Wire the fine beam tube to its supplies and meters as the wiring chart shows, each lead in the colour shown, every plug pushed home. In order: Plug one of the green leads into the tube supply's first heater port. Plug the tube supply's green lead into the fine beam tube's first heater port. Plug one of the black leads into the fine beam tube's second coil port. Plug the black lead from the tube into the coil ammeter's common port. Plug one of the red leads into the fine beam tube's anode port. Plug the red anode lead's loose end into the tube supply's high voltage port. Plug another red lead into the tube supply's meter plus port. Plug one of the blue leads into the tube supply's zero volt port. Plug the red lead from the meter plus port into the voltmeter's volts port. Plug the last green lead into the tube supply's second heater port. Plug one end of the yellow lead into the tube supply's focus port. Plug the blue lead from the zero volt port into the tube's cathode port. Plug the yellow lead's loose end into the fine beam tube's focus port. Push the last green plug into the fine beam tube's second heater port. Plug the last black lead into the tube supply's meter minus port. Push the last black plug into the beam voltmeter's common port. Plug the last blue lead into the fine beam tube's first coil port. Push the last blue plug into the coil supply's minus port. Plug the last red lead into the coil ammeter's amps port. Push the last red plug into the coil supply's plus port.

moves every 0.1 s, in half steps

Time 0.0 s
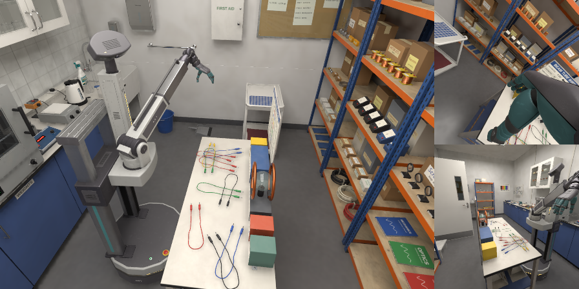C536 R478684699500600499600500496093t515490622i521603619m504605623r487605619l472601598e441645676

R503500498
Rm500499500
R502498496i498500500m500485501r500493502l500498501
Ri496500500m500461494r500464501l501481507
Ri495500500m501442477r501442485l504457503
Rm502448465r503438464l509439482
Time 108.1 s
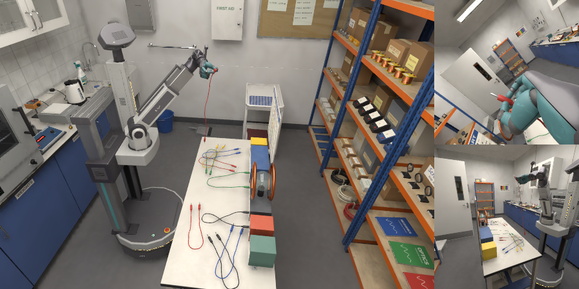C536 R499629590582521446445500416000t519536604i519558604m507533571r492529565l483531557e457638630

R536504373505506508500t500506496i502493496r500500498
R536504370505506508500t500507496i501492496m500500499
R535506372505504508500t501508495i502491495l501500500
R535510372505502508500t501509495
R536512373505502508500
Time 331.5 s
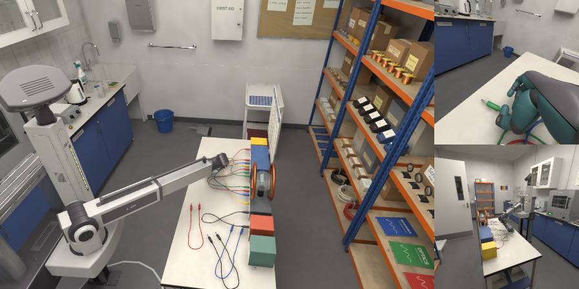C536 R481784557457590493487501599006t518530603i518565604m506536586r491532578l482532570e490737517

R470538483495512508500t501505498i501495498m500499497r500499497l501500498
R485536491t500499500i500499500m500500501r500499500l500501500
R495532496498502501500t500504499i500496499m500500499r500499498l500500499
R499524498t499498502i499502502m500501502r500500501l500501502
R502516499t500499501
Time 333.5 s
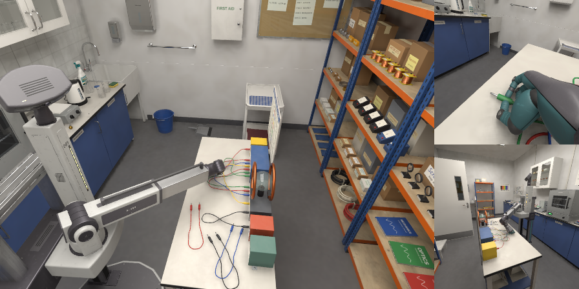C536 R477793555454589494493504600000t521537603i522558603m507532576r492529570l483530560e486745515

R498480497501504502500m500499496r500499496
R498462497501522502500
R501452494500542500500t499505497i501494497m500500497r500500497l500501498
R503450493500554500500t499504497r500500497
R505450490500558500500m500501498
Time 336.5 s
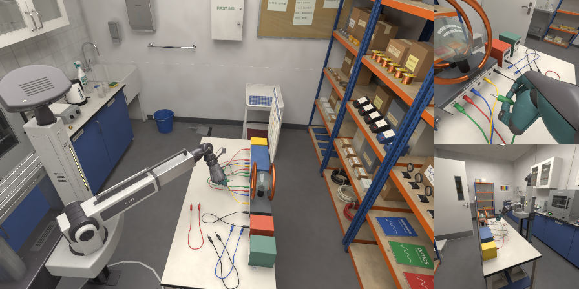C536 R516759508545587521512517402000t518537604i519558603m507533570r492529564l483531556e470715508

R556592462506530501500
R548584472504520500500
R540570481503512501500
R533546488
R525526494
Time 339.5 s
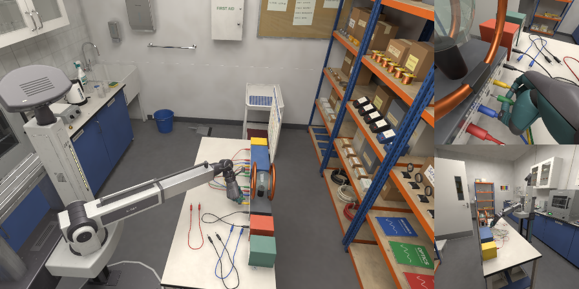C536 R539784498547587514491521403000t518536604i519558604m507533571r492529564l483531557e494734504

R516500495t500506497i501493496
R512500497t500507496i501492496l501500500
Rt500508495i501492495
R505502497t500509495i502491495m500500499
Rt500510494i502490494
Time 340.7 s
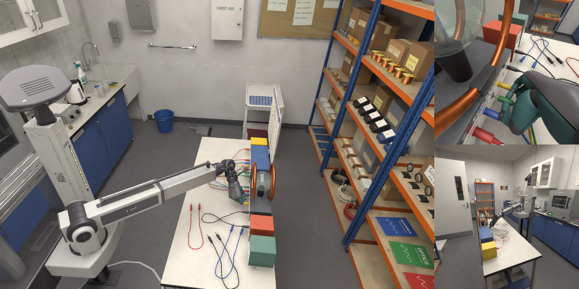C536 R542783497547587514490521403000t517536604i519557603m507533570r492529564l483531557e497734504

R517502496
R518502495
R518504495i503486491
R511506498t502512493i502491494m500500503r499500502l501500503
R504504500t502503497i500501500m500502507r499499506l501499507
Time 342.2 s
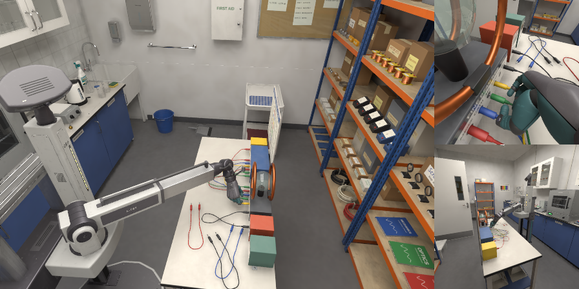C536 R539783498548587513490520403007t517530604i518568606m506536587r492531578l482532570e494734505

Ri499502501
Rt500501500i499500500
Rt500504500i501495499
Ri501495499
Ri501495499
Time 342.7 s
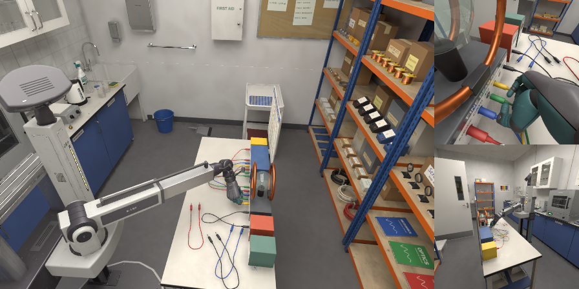C536 R539783497549586513490520403002t518533604i518564605m506536587r492531578l482532570e494734504

Rt500499500i501495499
Rt500496500i500495499
Ri500495499
Ri500495499
Ri501495499
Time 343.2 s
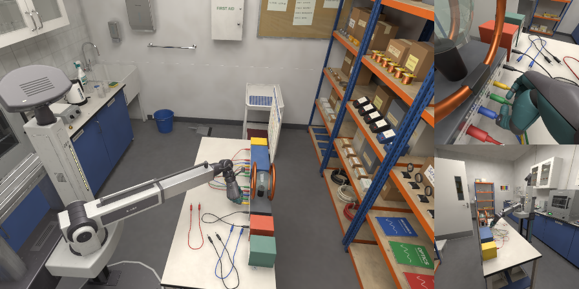C536 R539783497548586513490521403002t518530604i519558604m506536587r492531578l482532570e494734504

Ri501495499
Ri501495499
Ri501495499
Rt500502499i500499499
Rt500506498i500496497m500499498r500500498l501500499
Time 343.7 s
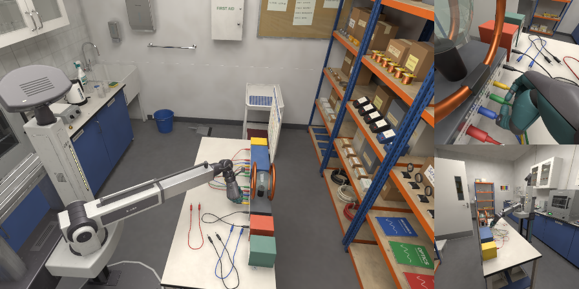C536 R539783497549586513490521403000t518531604i520552603m506536587r492531578l482532570e494734504

Rm500499497r500499496l501500498
Rm500499496l501499497
Rt500505498i501494496m500499496r500499496l501499497
R505500497m500498496r500499496l501499497
R510500496t501506496i502492495m500498496r500499496l501500497
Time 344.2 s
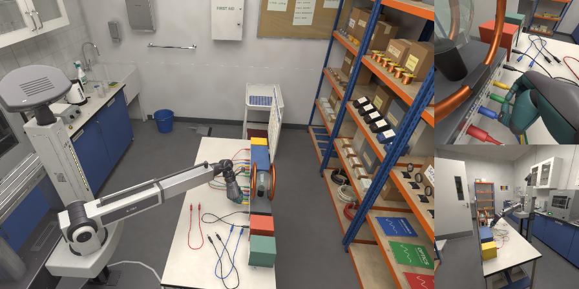C536 R539783498548586513490521403000t517535605i520553603m507534582r492530573l482531566e494734504

R515500498t501507495m500499496r500499496l501500497
R519502497t501507495i502490494m500499496r500500496
R521502496t501507495i502489493
R523502495t502507494r500500497l501500499
R521502496t502508494i502488492m500500498
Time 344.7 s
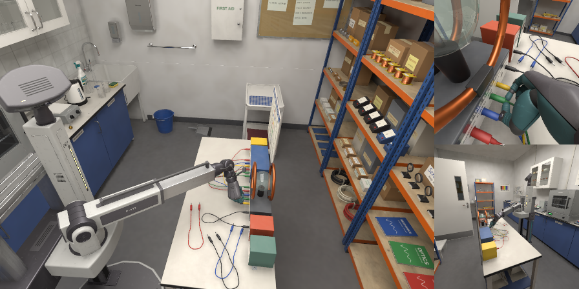C536 R541784497549586513490521403000t516536605i520554603m507533578r492530569l483531562e496734504

Rt502509493i502487491l501500499
hold
Rt503510492i503486490m500499498r499500497l501500499
hold
Rt503512491i503485489m500499498l501500499
hold
R512502500m500500498r500500498l500500499
R504502500t503508493i502491493m500500501r500500501l500500502
R500502500t502499497i500503499m499501507r500500503l500501506
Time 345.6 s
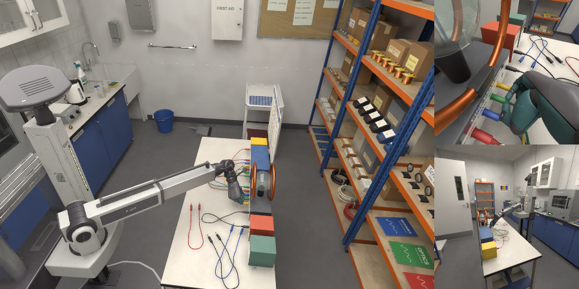C536 R541783497549586513490521403000t516536606i520554603m507533575r492529567l482531560e496734504

R498502501t501493499i498512502m499502507r499502510l501500508
R497498499t500491499i498514502m500503506l500501508
R493484497500500500500t500492501i497515503m500503506r499502506
R487470499496500500500t501497500i498512502m500502505r500501503l500502504
R475464502482500502500t501500500i499505501m500501503
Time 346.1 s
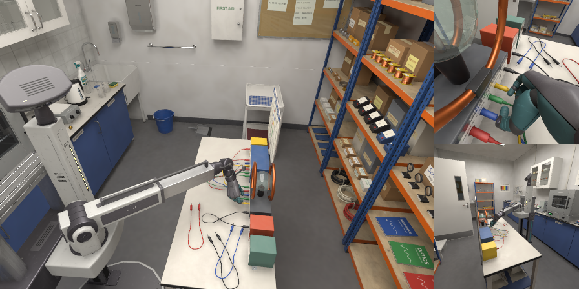C536 R540781497549586513490520403010t517528604i518568605m506537584r491531577l482531569e494731505

R466464503473500503500i500498500m500500501
R471474502475500502500m500499501
R481486500482500502500
R491494501489502502500i500498500
hold
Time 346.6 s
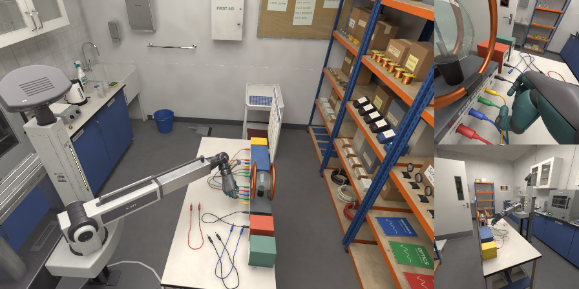C536 R533774498547588495490500401009t518528604i517568605m506536587r491532578l482533570e489730513

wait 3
R501500497
R501502497
hold
hold
R501500497
hold
hold
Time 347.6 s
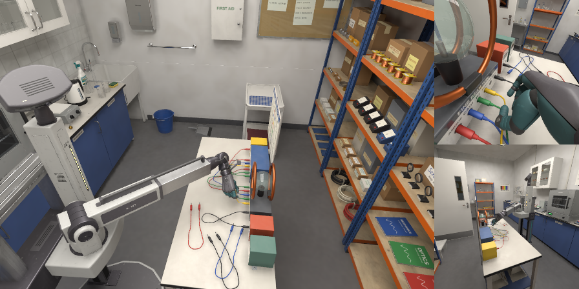C536 R532775497547588495489500401009t518528604i517567605m506536587r491532578l482533570e489730513

R496500486500488500500
R489500471500474500500
R482500457501458502500
R477500446499448503500
R474500441499444503500
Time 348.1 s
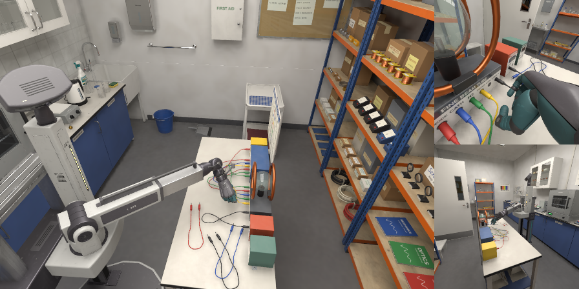C536 R530775491546589506513500401009t518528604i517567605m506536587r491532578l482533570e478730497

R476500440500442500500
R476500440500440500500
R473500439498440501500
R476500440498442501500
R476500440500442500500
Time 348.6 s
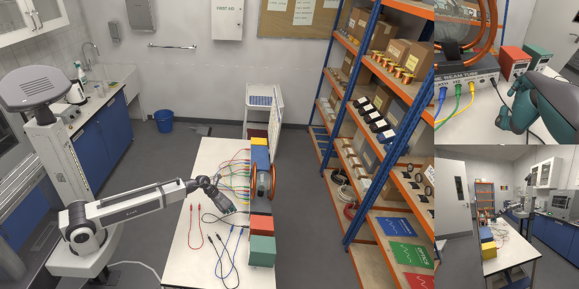C536 R522775476534590528564500423009t518528604i517567605m506536587r491532578l482533570e462730466

R476500440501442502500
R477500439499442503500
R477500439498442501500
R477500439498442501500
R478500440498440501500
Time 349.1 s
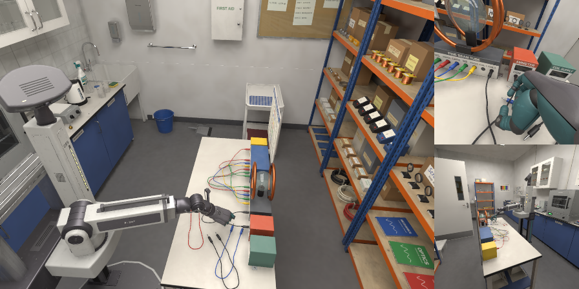C536 R513775459511591541596500474009t518528604i517567605m506536587r491532578l482533570e456730436

R478500440498440501500
R477500441500440500500
R477500441500440500500
R476502440498442501500
R476506440498444501500
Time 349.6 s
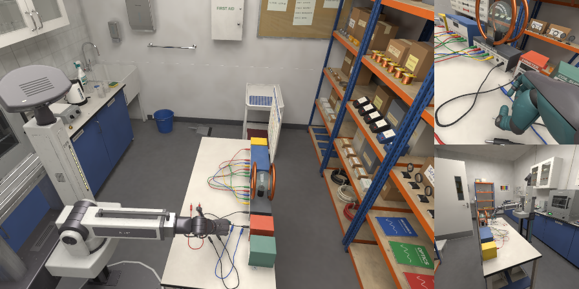C536 R505775443489591539596499529009t518528604i518567605m506536587r491532578l482533570e461730412

R475516438498458501500
R475526438499474503500
R479524452499486503500
R487518468
R495510484
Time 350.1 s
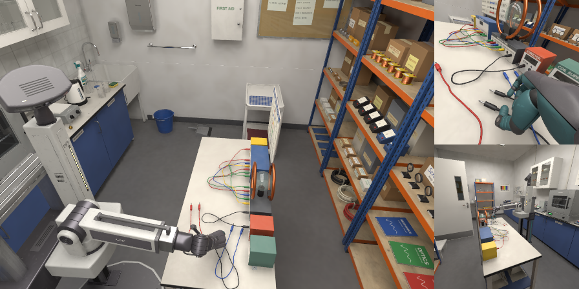C536 R499780430481592535587499550009t518528604i518567605m506536587r491532578l482533570e462734398

hold
hold
R502500499
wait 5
R501500502
hold
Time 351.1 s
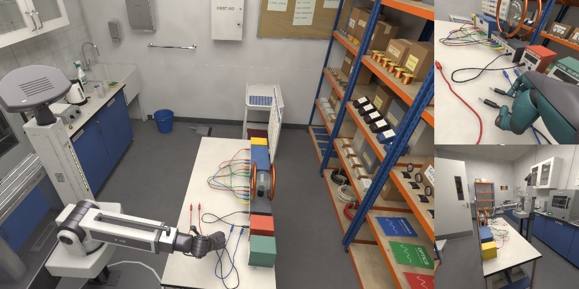C536 R499781429480592535587500550009t518528604i518567605m506536587r491532578l482533570e462734398

R502500499
hold
R500502500501500502500t499501500i500498500
R495512510502500503500i500498499
R490524521504500507500t500504498i501494497m500499498r500499497l501499499
R487534527505500508500t500501500i500499500m499500500r500500499l500500501
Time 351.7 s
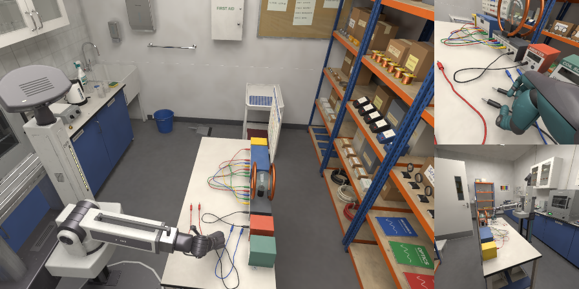C536 R497784431478590537587501550006t517530604i518565605m506536587r491531578l482532570e462736400

R487538527507502507500t501503499i501496499m500500499r500499499l501500500
R490538518t500500501i500502501m500501501r500500501l500501501
R497532507501500502500
R500526500l500500501
R502520499t500499500
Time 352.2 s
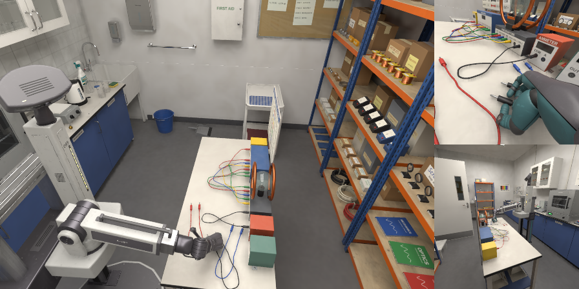C536 R495792436475588540587503549004t518531604i519564603m506536587r491531579l482533570e461744402

R499520498t499501500i499499501
Rt499504501i499497502
hold
R500516500i500498502
Rt498503502i500498502
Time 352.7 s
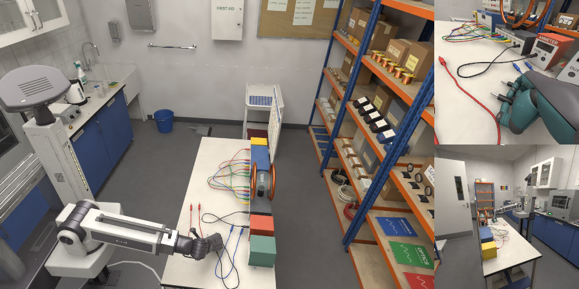C536 R495792435475588539587503549000t519534602i519560602m506536587r491531579l482532571e461744402

Rt498499501i499502502
Rt498502500i500498501m500499499r500500498l501500499
Rt499507498i501493498m500498496r500499496l502499496
Rt499511497i501491497m500498496
Rm500498496r500499496l502499496
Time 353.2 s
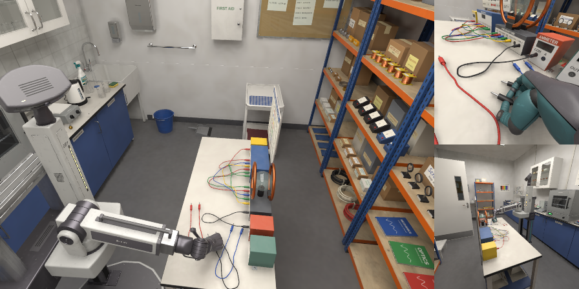C536 R495793436475588539587503549000t520536602i519558601m506535584r492531576l483531567e461744402

Ri502491497m500498496r500499496l502499496
Rm500498496r500499496l501499496
Rt499509496m500499496r500499496l501499496
Ri500491496m500499496r500499496l501500496
Rm500499496r500499496
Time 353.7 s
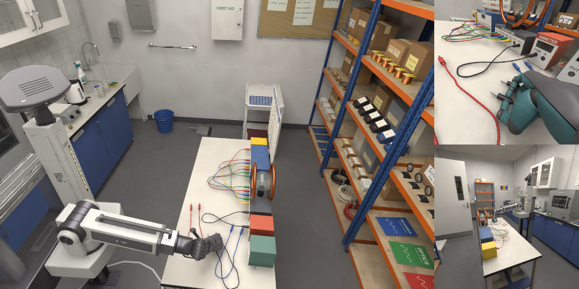C536 R495793435475588539587503549000t521537602i521558602m507533578r492529571l484530561e462744402

Rm500499496r500499496l500500498
Rm500499496r500499496l500500498
R500512500
R500490500501500502500m500500497r500500496l500501499
R501462497505502504500
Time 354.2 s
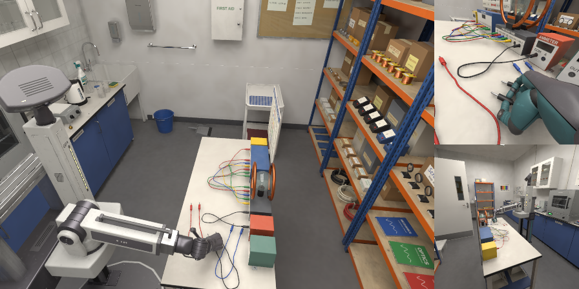C536 R495792435475588539587503549000t520537603i519558602m507531573r492528567l484530558e461743402

R500424493514506507500t499506496i501492496m500501498r500500497l500501499
R501396487523512509500t499503498i501495498m500501498r500500497
R502380485529514512500t500504497i501494497
R501370483533516515500t500505497i501493496r500501498
R502366477535516513500t501506496i502492495
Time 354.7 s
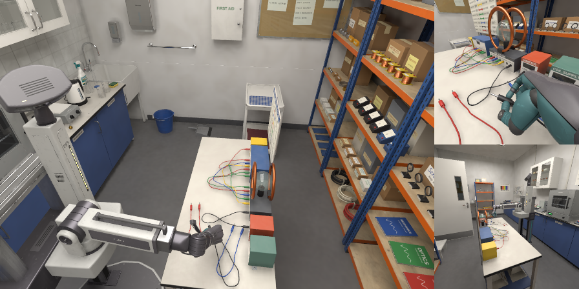C536 R495763433472575559592502540000t519537604i519559604m507533570r492528564l483531556e460726394

R503366475534516512500t501507495i502491494
R502366470533518510500
R503366467531520508500
R503368465530520507500
R503368465528518506500t500507496
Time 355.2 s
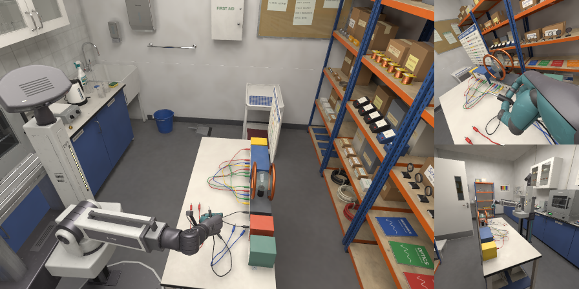C536 R496725426480553582597501523000t519537603i519558603m507533570r492529564l483531556e456706384

R504368462527520504500
R504368462525520503500
R503366465523518502500
R503366465522518500500
R504366469519518500500
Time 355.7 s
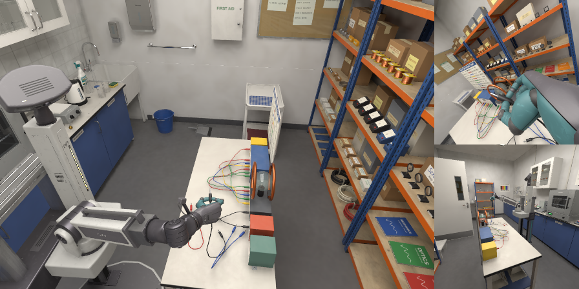C536 R497688417495535594600500505000t519537603i519558603m507533570r492529564l483531556e451683376

R503366472517518501500
R504366476516518499500
R503368482515516498500
R502370489513514499500
R503376493511514498500
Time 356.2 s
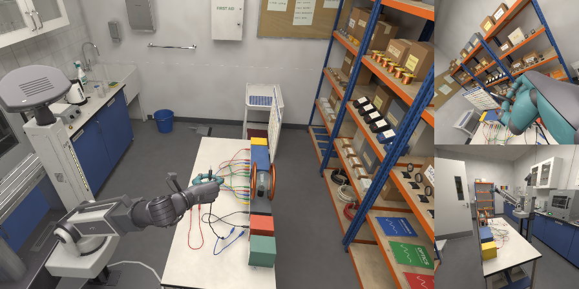C536 R498652411510524597599500490000t519537603i519558603m507533570r492529564l483531556e447657373

R502388496511512498500
R502404499509510499500
R502430499506508498500
R502456499
R502480499
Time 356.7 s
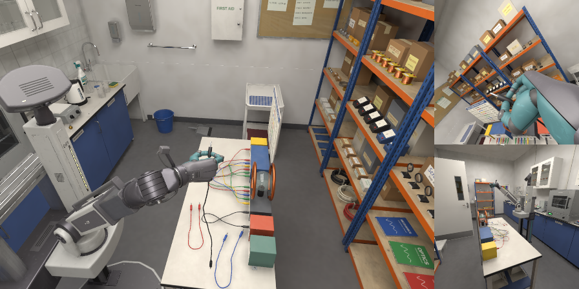C536 R498629411518518597598500482000t519537603i519558603m507533570r492529564l483531556e445640375

Rt501504497i501494497
R503500498502500499500t501502499i501497499
Rl501500501
R503500501i501496498m500500501l501500502
hold
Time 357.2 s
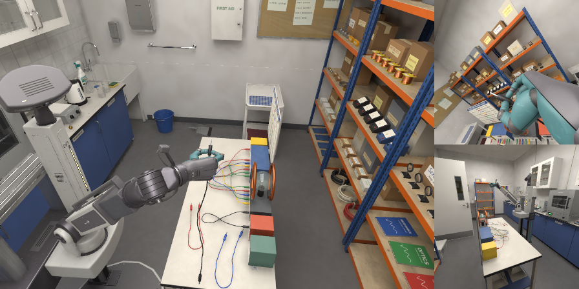C536 R498628411518517597598500482000t520536604i520559604m507533570r492529564l483531556e445639375

hold
hold
hold
hold
hold
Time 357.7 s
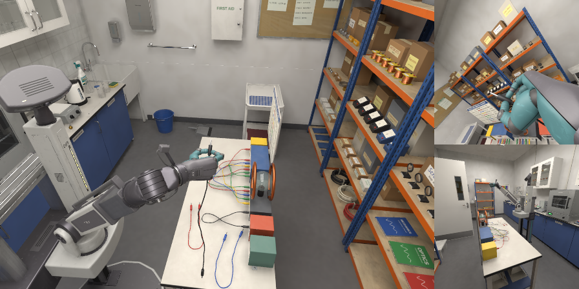C536 R498628411518517597598500482000t520536604i519559604m507533571r492529564l483531557e445639375

hold
hold
hold
hold
hold
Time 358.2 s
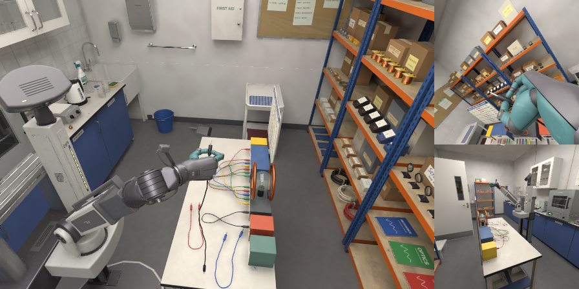C536 R498628411518517597598500482000t520536604i519559604m507533571r492529564l483531557e445639375

hold
hold
hold
hold
hold
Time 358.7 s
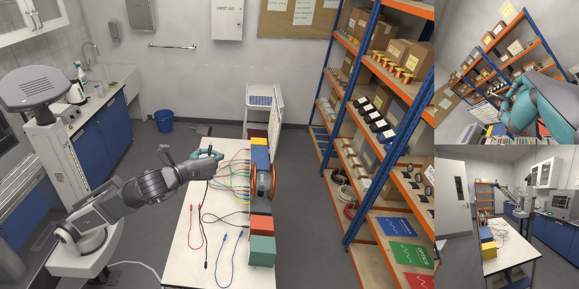C536 R498628411518517597598500482000t520536604i519559604m507533571r492529564l483531557e445639375

hold
hold
hold
hold
hold
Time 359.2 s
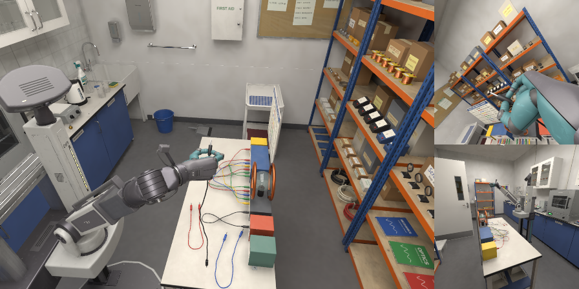C536 R498628411518517597598500482000t520536604i519559604m507533571r492529564l483531557e445639375

hold
hold
hold
hold
hold
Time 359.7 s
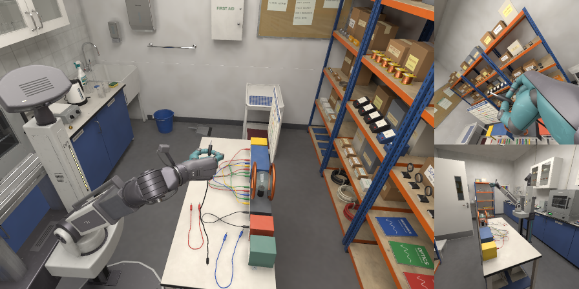C536 R498628411518517597598500482000t520536604i519559604m507533571r492529564l483531557e445639375

hold
hold
hold
hold
hold
